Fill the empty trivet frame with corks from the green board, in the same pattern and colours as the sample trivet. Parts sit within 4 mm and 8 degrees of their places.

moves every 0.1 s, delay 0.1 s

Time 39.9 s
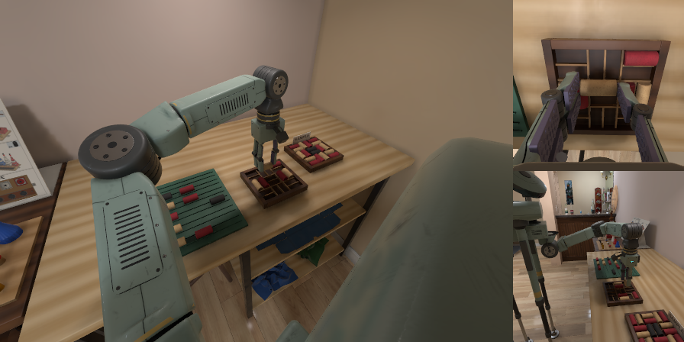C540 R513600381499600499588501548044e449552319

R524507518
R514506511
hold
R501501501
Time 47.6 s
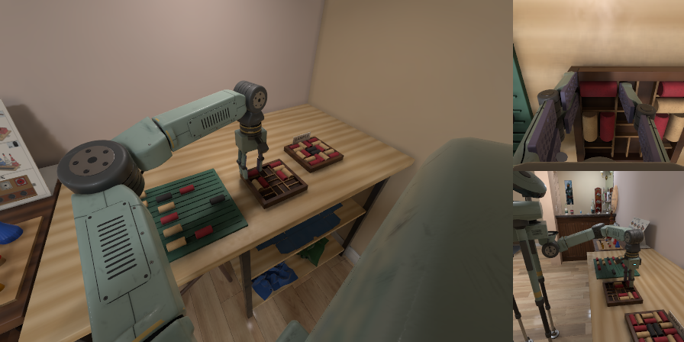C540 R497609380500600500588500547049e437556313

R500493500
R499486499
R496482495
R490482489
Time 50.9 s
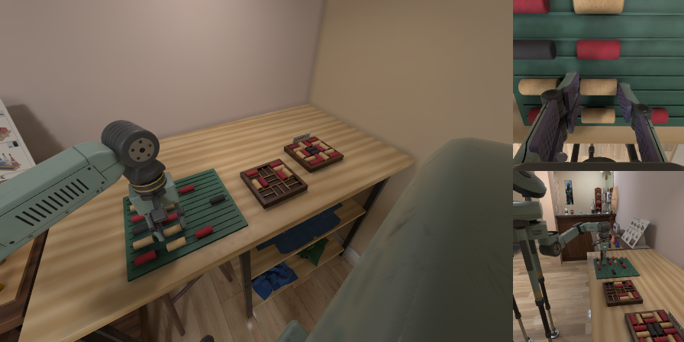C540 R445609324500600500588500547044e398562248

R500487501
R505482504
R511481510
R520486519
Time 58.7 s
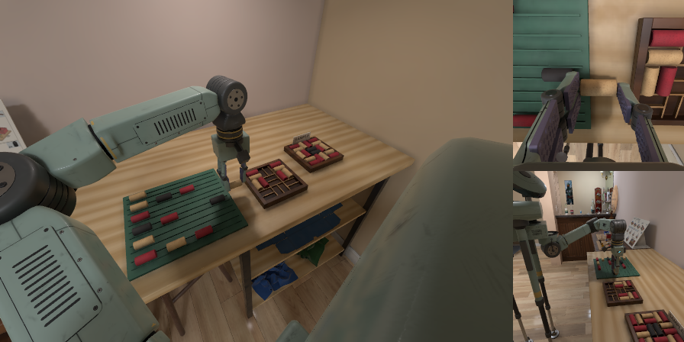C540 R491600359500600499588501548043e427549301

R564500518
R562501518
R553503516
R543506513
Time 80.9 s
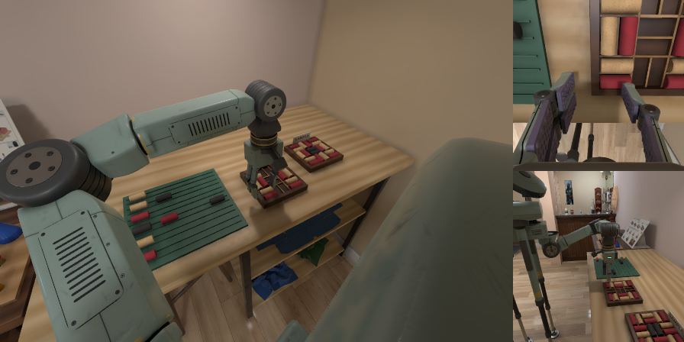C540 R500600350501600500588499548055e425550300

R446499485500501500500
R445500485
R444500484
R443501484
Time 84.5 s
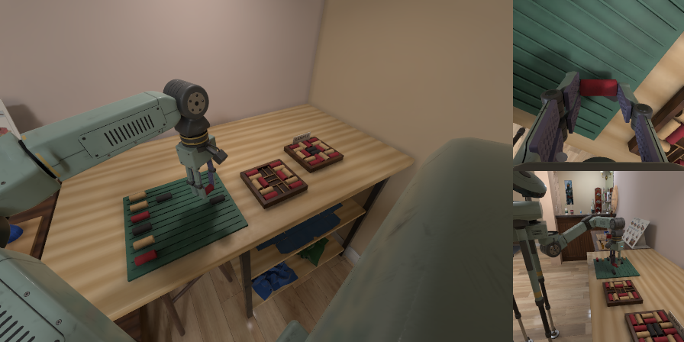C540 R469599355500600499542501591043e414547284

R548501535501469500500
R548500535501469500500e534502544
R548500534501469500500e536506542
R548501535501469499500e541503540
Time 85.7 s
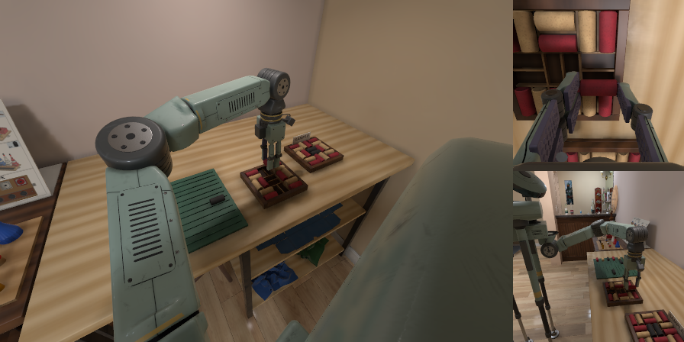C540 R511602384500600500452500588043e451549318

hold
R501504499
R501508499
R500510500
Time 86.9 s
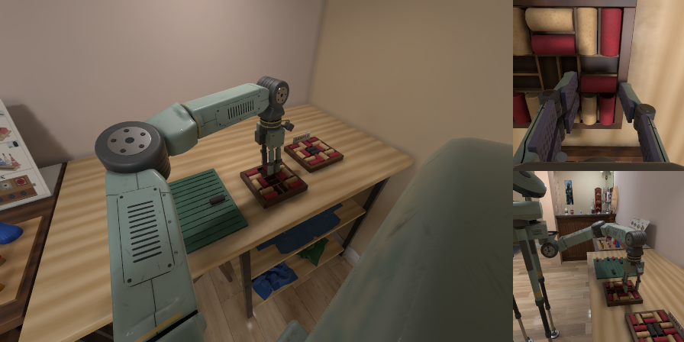C540 R512607384501600500452500588049e449551318

R499499500500500500506
R499493500
R499486499500501500500
R495482495500503501500
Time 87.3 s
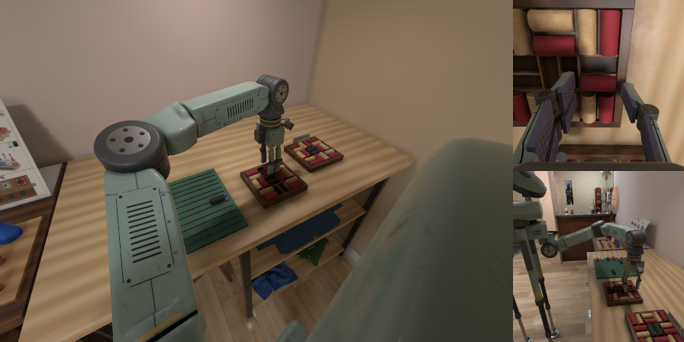C540 R511604384501600500452500588055e449550318

R489482490500506501500
R477486481499513500500
R467491472499519500500
R458497465500523500500
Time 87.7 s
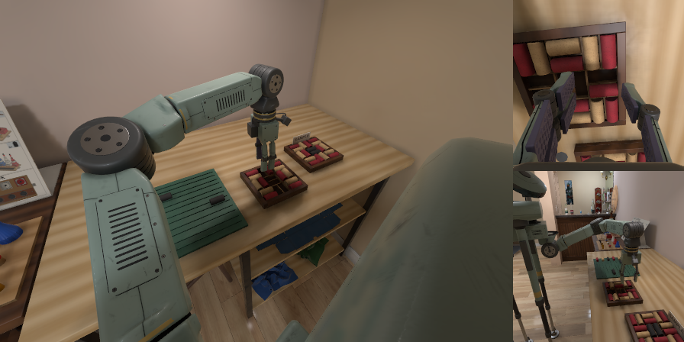C540 R502598377500600500468500595055e441547311

R453499460500526500500
R451500458499527500500
R452500458499527500500
R452501459499527500500
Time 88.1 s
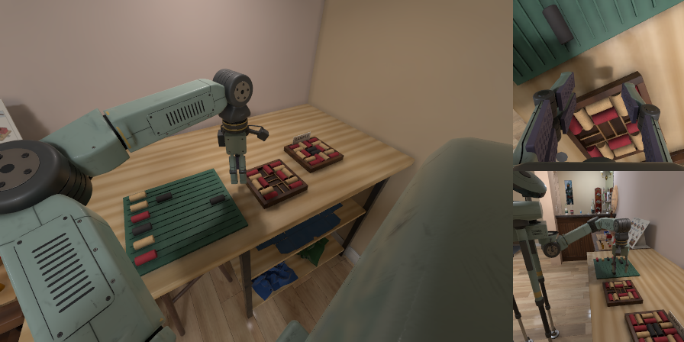C540 R482598360500600501506499600055e421549294

R451501458499527500500
R451500458499527500500
R451500458499528500500
R452502458499528500500e478506443
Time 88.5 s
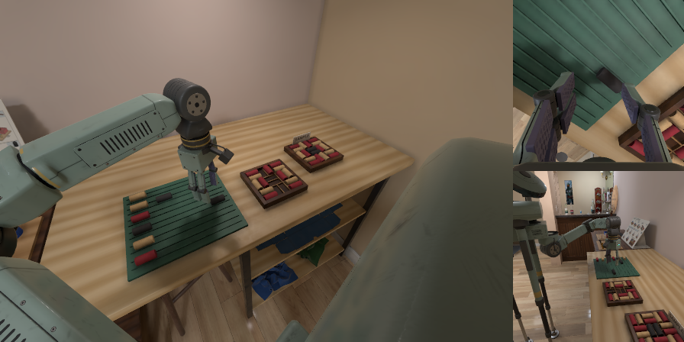C540 R461598342500600501545499589055e406556273

R452505459498527500500e483502440
R451507457499527501500e488500436
R453510460499526500500e491509441
R459510464499523500500e497503446
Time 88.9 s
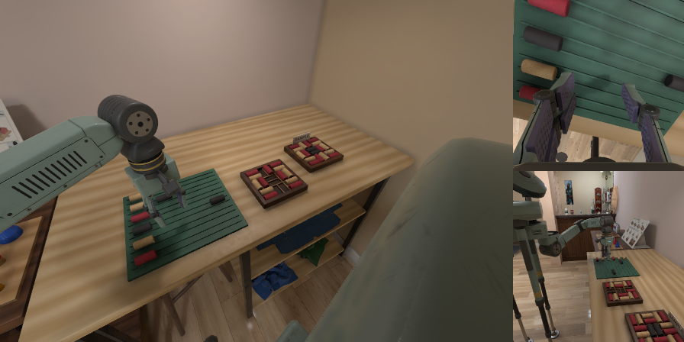C540 R441601325500600501576499565055e399557246

R467509472499518500500e500503458
R476507480499513501500e500505471
R486506488499508501500e500505485
Re500502495
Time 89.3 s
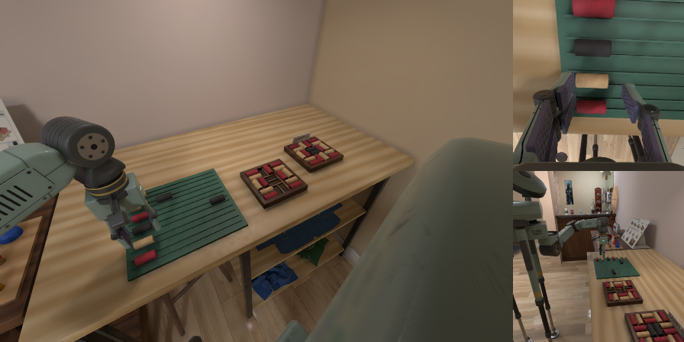C540 R430604316500600500587500549055e399559233

R498501498500501500500
hold
R500500500
hold
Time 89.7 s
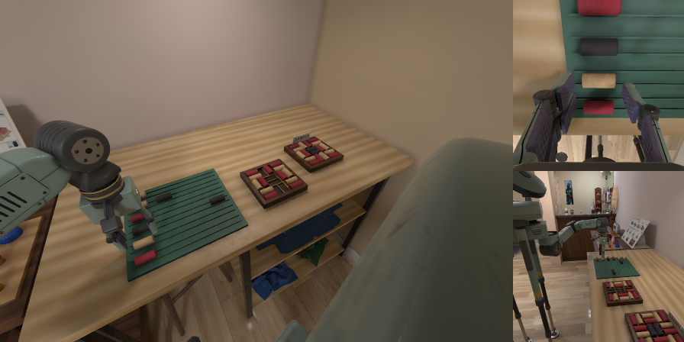C540 R430604316500600500588500548055e399560232

R500505501
R500510501
R500511501
R500508500500500500496
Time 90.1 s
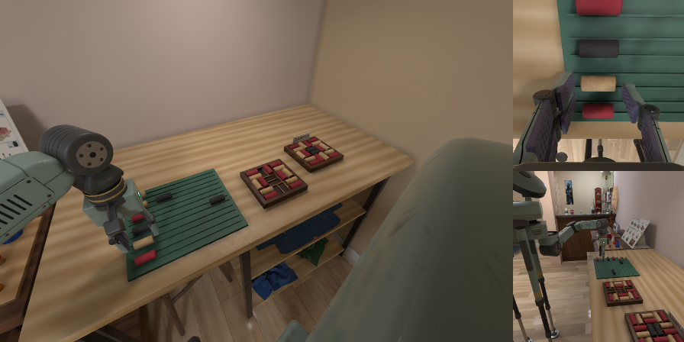C540 R430607316500600500588500548055e399561232

R500506500
R500504500500500500486
hold
hold
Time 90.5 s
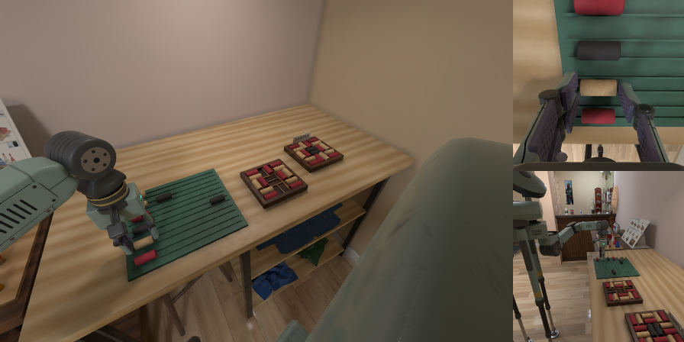C540 R430609316500600500588500548044e399562232

hold
R500499500
R500493500500500500495
R501487501
R505482504500497500500
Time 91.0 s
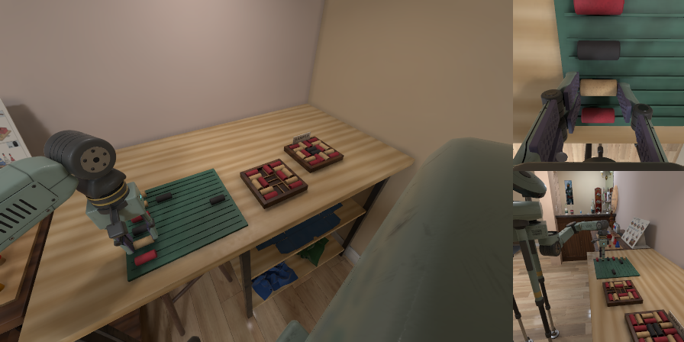C540 R430607316500600500588500548044e399561232

R511481510500494500500
R521484519499487500500
R531490527499481500500
R539495534500477500500
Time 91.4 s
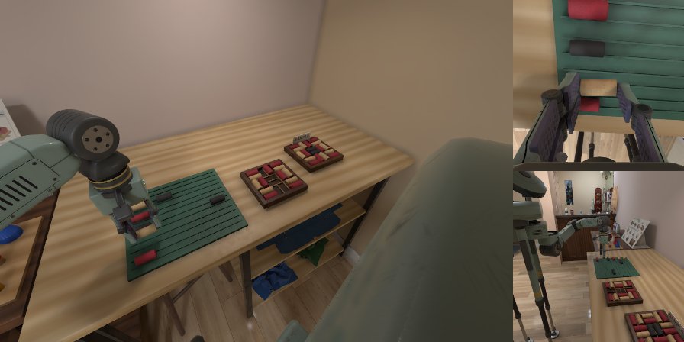C540 R436600322500600499580500560043e401553243

R543499538501475500500
R545500540501473500500e512488554
R545500540501473500500e515494556
R545501540501473500500e516504558
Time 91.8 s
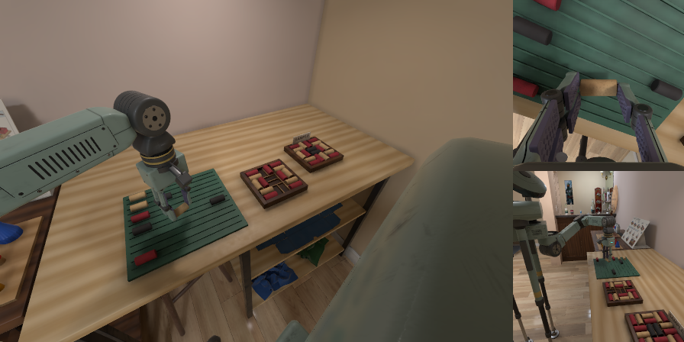C540 R455599337500600499553501585043e406547266

R544500539501473500500e520504555
R545501540501473500500e526497552
R545500540501473500500e528503551
R545500539501473500500e531505549
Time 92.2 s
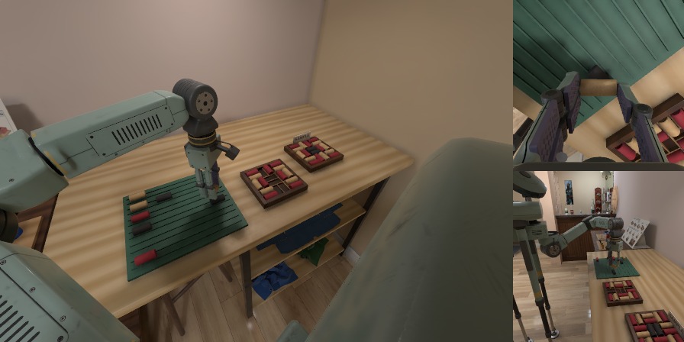C540 R474599354500600499516501599043e417547289

R544501539501473500500
R544500539501474500500
R543500538501474500500
R537504534501477500500
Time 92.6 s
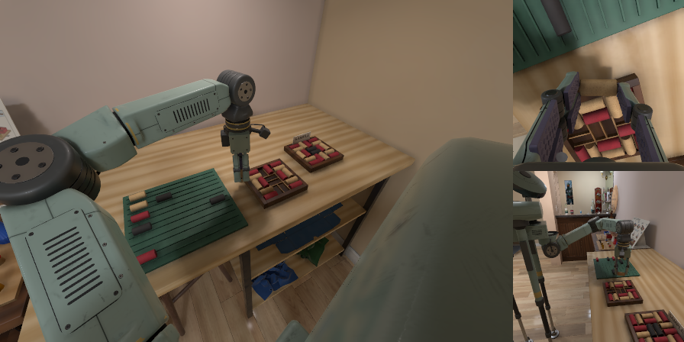C540 R493599370500600498477501597043e435546307

R530506528502482500500
R521506519502487500500
R512505511501492500500
R505503506
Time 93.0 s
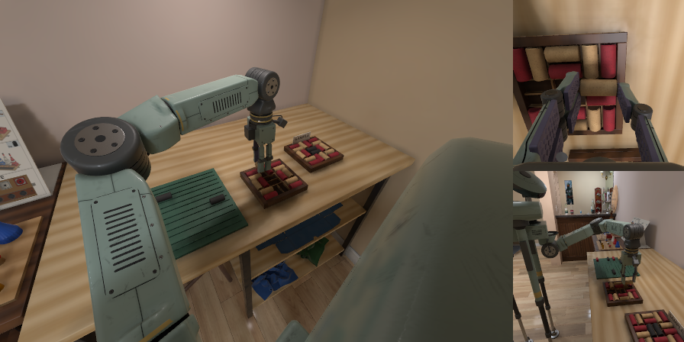C540 R505601380500600500454500589043e445547314

hold
hold
hold
hold
R500505500
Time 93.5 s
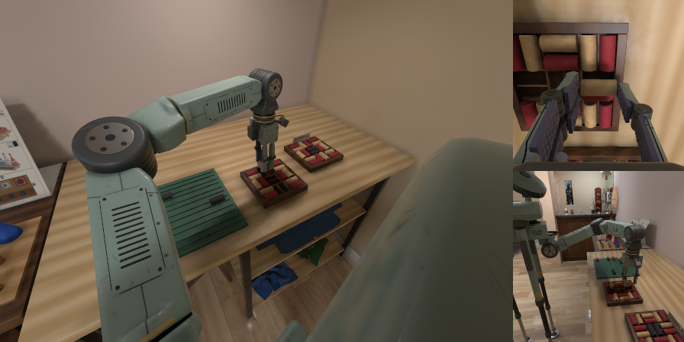C540 R506602381500600500453500588043e446547315

R500510500
R500511500
R500509500
R500506499
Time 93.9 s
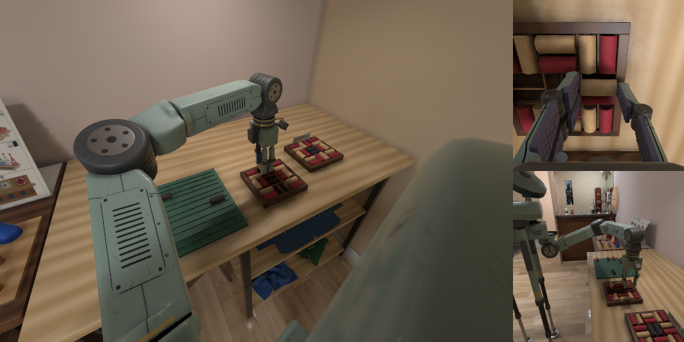C540 R506605381500600500453500588043e445549315

R500504499500500500510
R500502500500500500505
hold
hold
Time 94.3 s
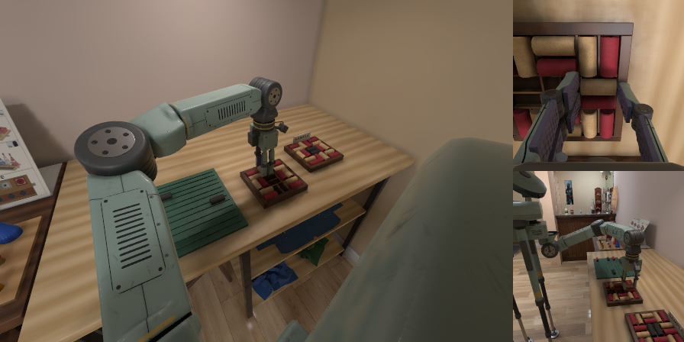C540 R506607381500600500453500588049e445549315

R500499500500500500506
R500493500
R499486500
R494481498500503500500
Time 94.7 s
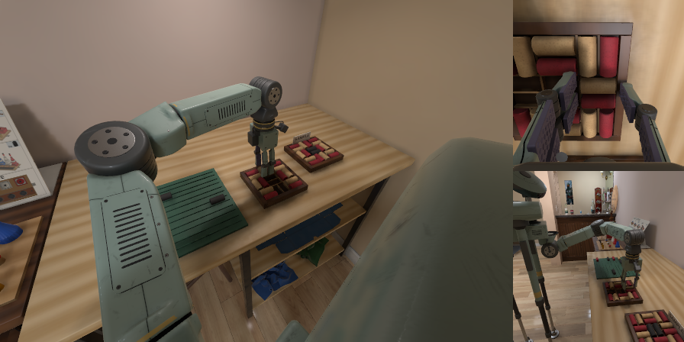C540 R506605381500600500453500588055e445548315

R486482494500506500500
R474487489500512500500
R462492484500519500500
R452496481500523500500
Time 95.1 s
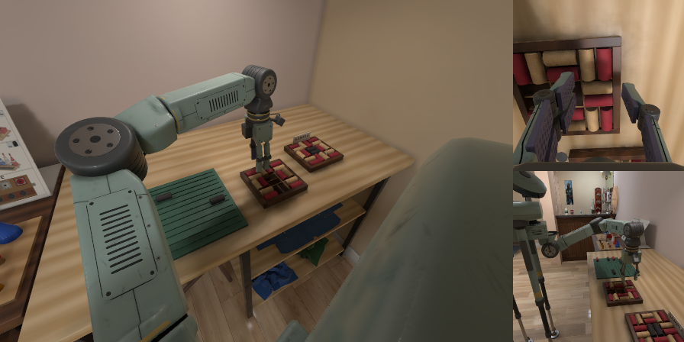C540 R498598378500600500465500594055e437546309

R448499479500525500500
R447500478499526500500
R446500478499527500500
R445500478499528500500
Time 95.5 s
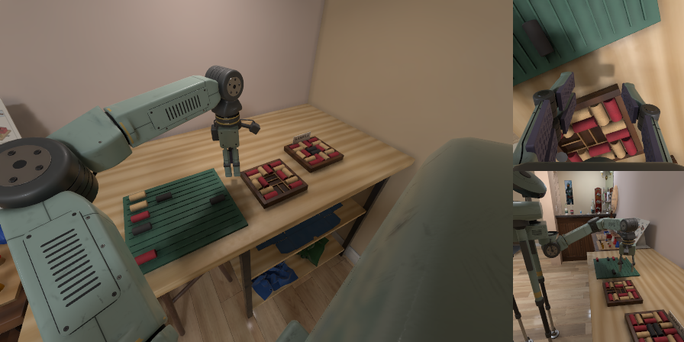C540 R476598369500600500502500600055e421549295

R447501478499527500500
R445501478499527500500
R446501478500526500500
R446502478500526501500
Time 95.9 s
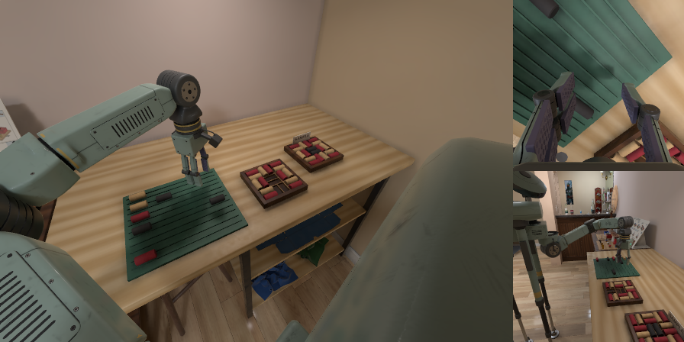C540 R452598360501600500541499591055e409555280

R446504478499527501500e483509466
R445507477499528500500e487499463
R446510478499527500500e488502463
R452510480500523501500e490508471
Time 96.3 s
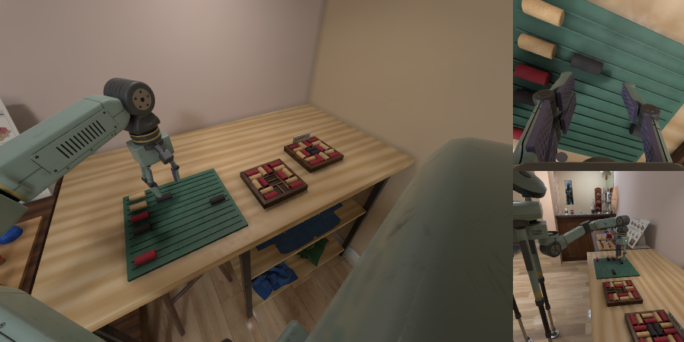C540 R429600351501600500573500569055e402557264

R462509485500519501500
R474507489500513500500
R485505494500508500500
R493503497
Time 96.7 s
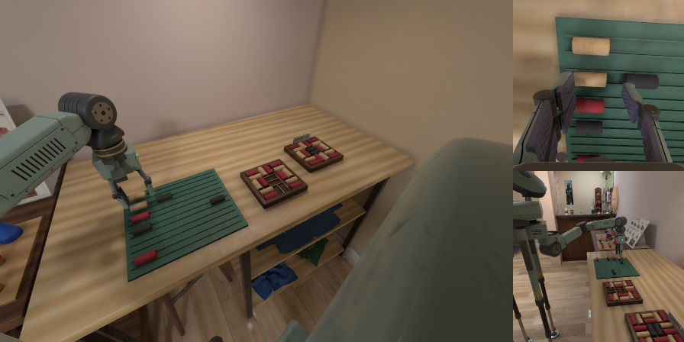C540 R415604345501600500587499549055e400561258

hold
R500500500
hold
R500501500
R501505500
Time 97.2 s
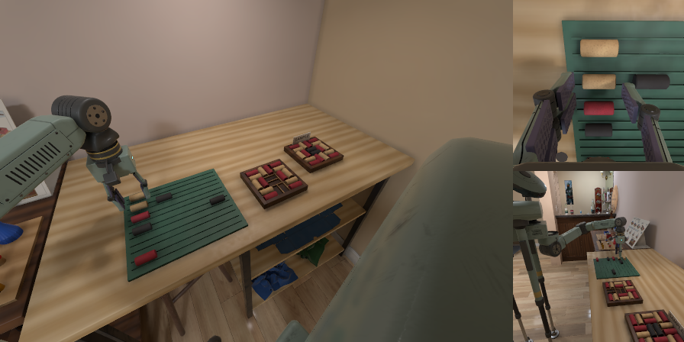C540 R414604345500600500588500548055e400561257

R501510500
R500511500
R500509500500500501496
R500505500
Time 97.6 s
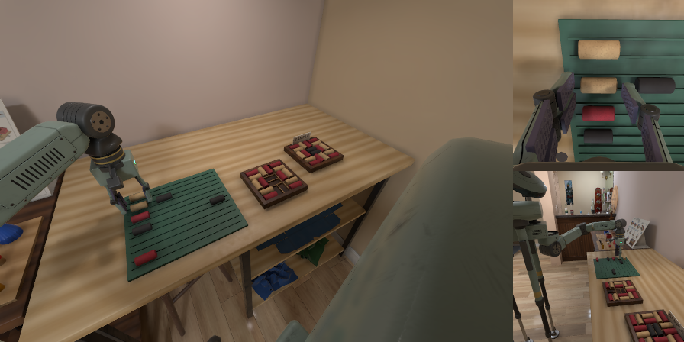C540 R414608345500600500588500548055e399563257

R500503500500500500485
hold
hold
hold
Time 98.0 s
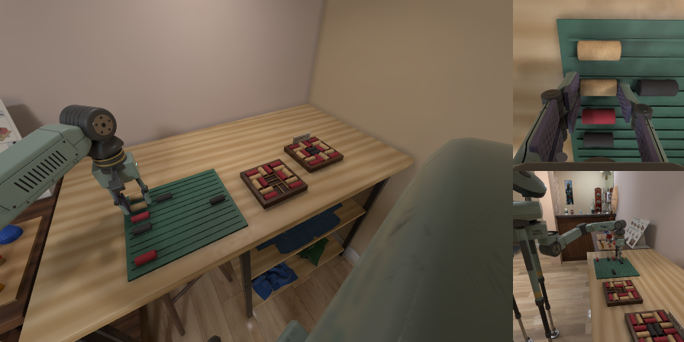C540 R414609345500600500588500548044e399564257

R500499500
R500493500500500500495
R502487500
R508482502500497500500
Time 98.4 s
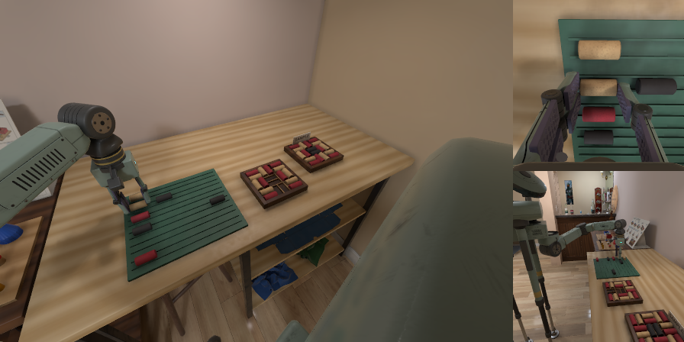C540 R414606345500600500588500548043e400562257

R516481503500493500500
R530485506500488500500
R545490508500482500500
R556495510499477500500
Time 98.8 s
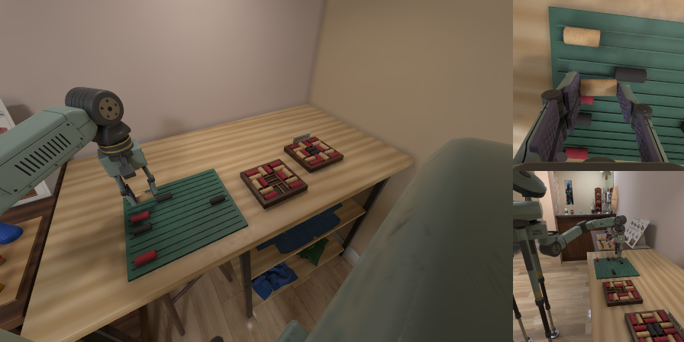C540 R426600347500600500578500562043e402557262

R562498511500474500500
R563500512500474499500
R564500511500473499500
R566500512500473499500
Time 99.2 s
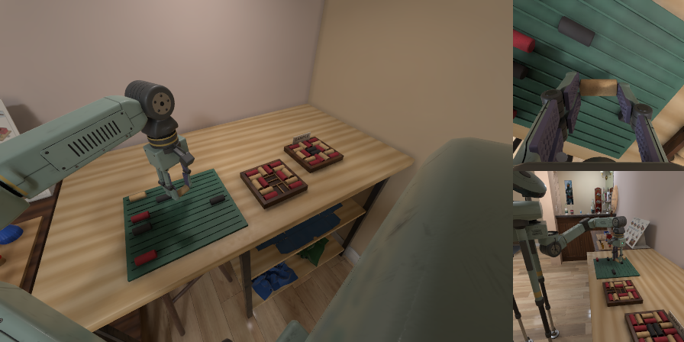C540 R453600351499600499549501587043e408550274

R565500512501473500500e522490537
R566500512501473500500e524496540
R565501511500473499500e527498540
R563501511500473499500e529504542
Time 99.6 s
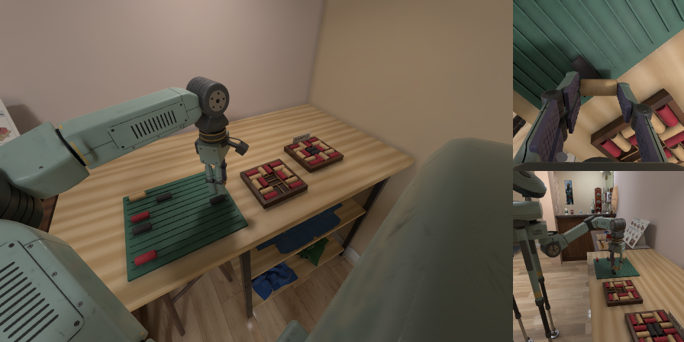C540 R480599356499600499512501599043e419547291

R565500512500472499500e534502542
R565500512501473500500e538500540
R562500511501474500500e540504538
R554503510501477500500e537504531
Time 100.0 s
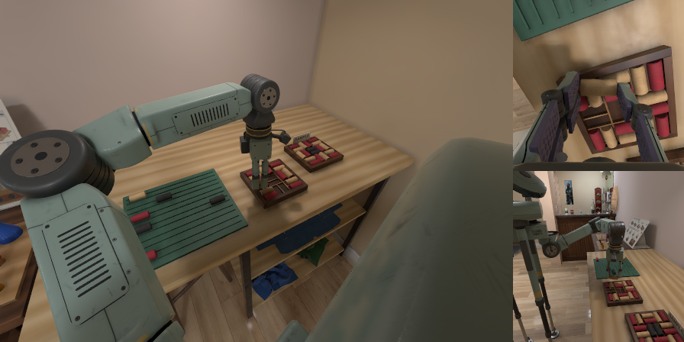C540 R508600360499600499473501596043e435548308

R544506508501481499500
R530506506501487499500
R518505504501492500500
R508503502500496500500
